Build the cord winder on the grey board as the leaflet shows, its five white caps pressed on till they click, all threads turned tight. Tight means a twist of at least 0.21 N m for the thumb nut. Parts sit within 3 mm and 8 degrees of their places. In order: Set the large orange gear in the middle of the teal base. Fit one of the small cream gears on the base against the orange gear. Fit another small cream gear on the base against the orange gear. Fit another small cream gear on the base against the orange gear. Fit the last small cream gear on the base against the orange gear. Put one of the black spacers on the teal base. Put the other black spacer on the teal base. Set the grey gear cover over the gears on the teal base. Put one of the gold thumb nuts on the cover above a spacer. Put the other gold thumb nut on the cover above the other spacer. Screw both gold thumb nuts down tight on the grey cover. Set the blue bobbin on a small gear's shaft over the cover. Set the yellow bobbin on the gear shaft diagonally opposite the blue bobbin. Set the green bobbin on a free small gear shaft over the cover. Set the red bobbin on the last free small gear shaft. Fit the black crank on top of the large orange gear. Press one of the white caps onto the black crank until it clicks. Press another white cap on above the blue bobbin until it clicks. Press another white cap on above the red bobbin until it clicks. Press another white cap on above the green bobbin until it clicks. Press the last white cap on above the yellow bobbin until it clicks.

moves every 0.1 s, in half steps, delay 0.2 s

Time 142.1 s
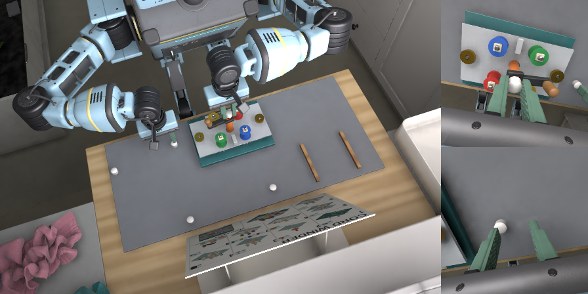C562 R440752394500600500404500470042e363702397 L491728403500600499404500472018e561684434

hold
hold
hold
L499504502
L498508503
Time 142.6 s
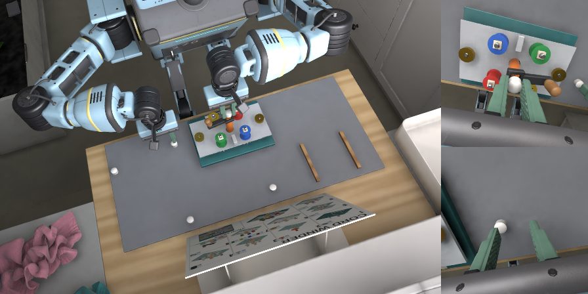C562 R440752394500600500404500470042e363702397 L491729403500600500404500472018e561685434

L499510502
L500512500
L500510500
L502506501
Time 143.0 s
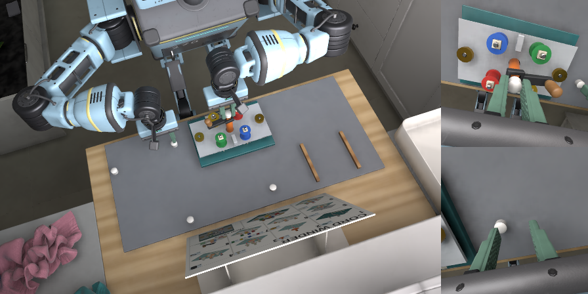C562 R440752394500600500404500470042e363702397 L491731404500600500404500472018e561686433

hold
hold
L500502500
L500504500
L500508500
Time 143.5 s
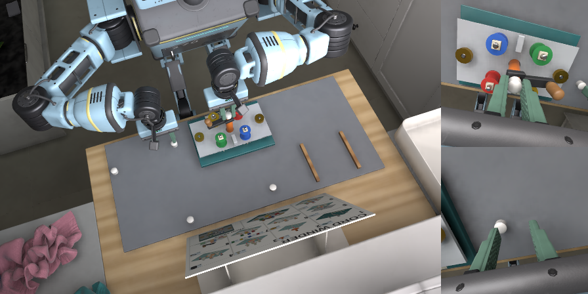C562 R440752394500600500404500470042e363702397 L491731404500600500404500472018e561686433

L500512500
L500512500
L500512500
hold
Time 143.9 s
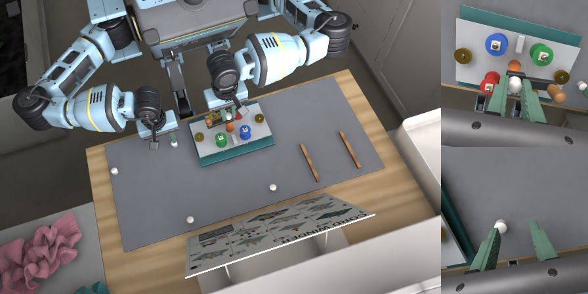C562 R440752395500600500404500470042e363702397 L491733404500600499404500472018e561687433

hold
R522510502
R538520504
R530528504
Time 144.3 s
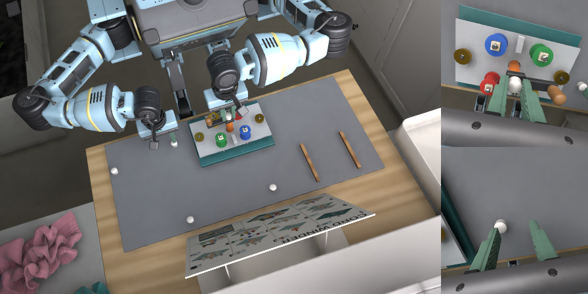C562 R440753395500600500404500470042e364702396 L491733403500600499404500472018e561687433

R514530501
R504520501
hold
hold
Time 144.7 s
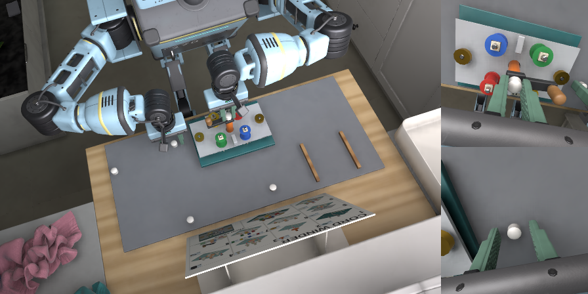C562 R446758395500600500404500470042e369705394 L491733403500600499404500472018e561687433

R500500500500500500460 L500510503501500498512
R500502500500500500460
R501500498500500500465
R500500500
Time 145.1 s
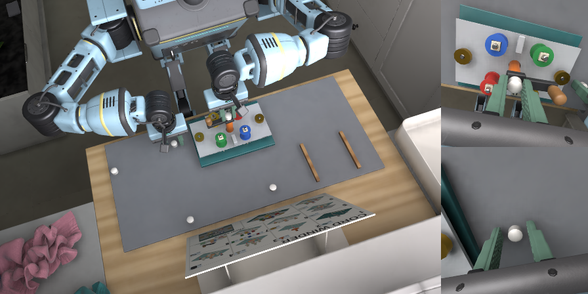C562 R446759395500600500404500470021e368705394 L491734404501600500404501472031e561687433

R500494500 L501498498
R500468500 L505470497
R501436498 L516442492500500500511
R506414499e508452499 L547450479
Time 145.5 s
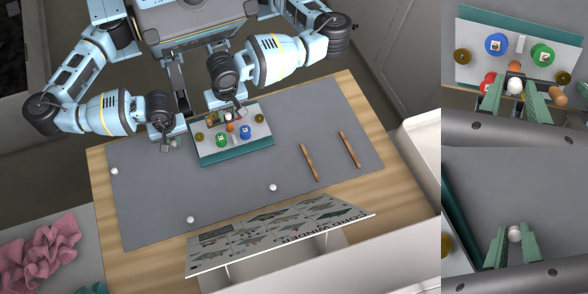C562 R446754395500600500404500470018e368704394 L492730403501600500404501472030e561686433

R513406500 L578478462
R524402499 L594504455
R536408500 L594520455
R552418502 L593526456
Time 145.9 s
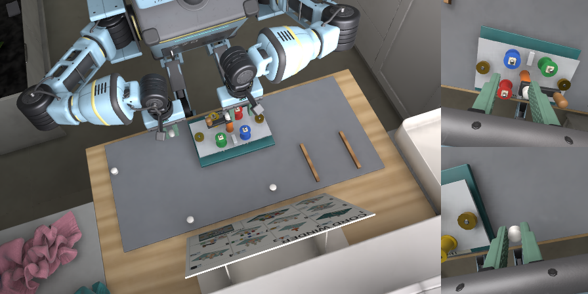C562 R449736395500600500404500470018e372694393 L506725397500600500404500472042e569686438

R569432503 L593528456
R584456503e585462486 L593528456
R596476502e593470489 L594530455e527516521
R600490503e596482492 L593530456e522512517
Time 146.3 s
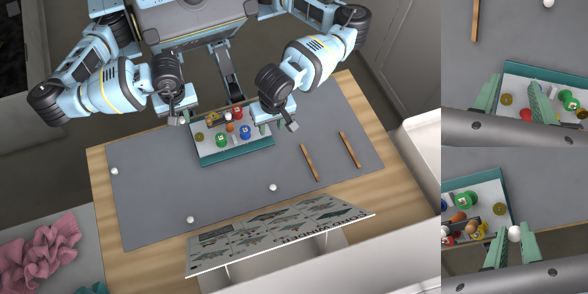C562 R463721396500600500405500470018e388685390 L526731387500600500404500472042e577691442

R602500504e598490496 L593528456
R600508503e591496501 L590530457
R597518503e593502505 L590534457
R590536502e582512506 L588540457
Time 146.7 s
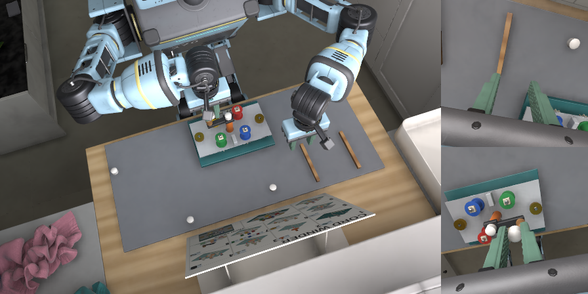C562 R485721396499600500404500470018e410682389 L546738377500600501404500472042e581695445

R579554504 L581550462
R550564501 L555556472
R524562501 L530550485498502499500
R507542501 L511530493
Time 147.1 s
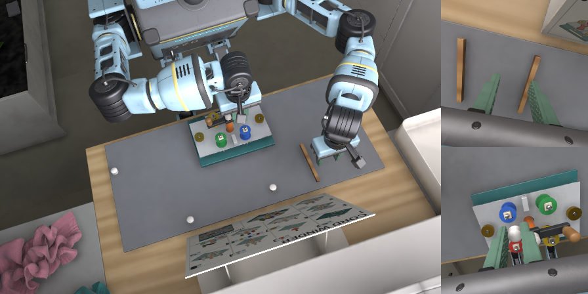C562 R501731397499600500404499471018e425686390 L563748369499600501404500472042e580699444

R500518500
hold
R498502499
hold
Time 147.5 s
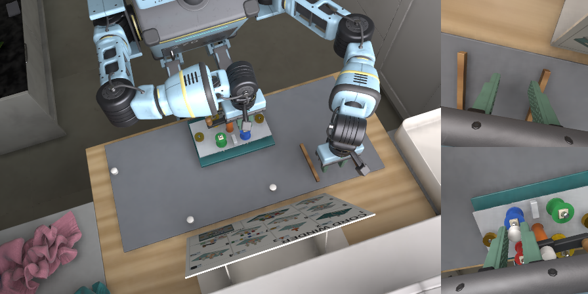C562 R502736397500600500404500470018e425689390 L564752369500600500404500472042e580701444

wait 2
R502502497
R504504495
R502508497
R501510498
